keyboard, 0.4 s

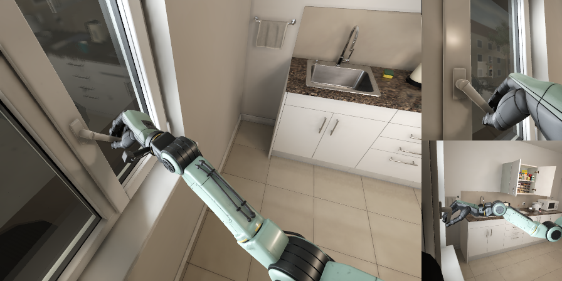R -294 433 453, -78 60 17, -20 -50 84, 8, tips 19 35 151, 26 58 147, 5 66 147, -16 65 146. Camera 1831, -2 71 71, 100 2 0

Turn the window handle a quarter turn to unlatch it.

> d2 r30 w11 i15 l5 x8
